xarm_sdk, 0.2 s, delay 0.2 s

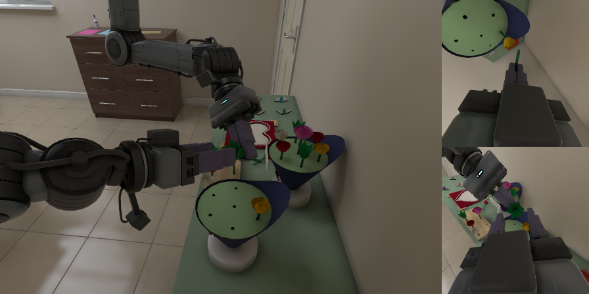R 456 -60 305, 43 86 -27, 88 -35 31, 50. L 487 5 275, 59 -58 -56, 74 11 66, 5. Base. Camera 620 -358 559, -38 72 -58, 88 47 0
right.set_servo_cartesian([455.9, -60.1, 305.4, 130.3, -65.7, 115.6])
right.set_gripper_position(457)
left.set_servo_cartesian([486.6, 4.8, 274.6, 130.1, 29.7, 68.0])
left.set_gripper_position(46)
base.move(0.0, 0.0, 0.0)

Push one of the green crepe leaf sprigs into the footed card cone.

right.set_servo_cartesian([468.6, -36.7, 296.5, 133.5, -71.0, 111.8])
right.set_gripper_position(429)
left.set_servo_cartesian([486.5, 4.8, 274.6, 130.1, 29.7, 68.0])
left.set_gripper_position(61)
base.move(0.0, 0.2, 0.0)
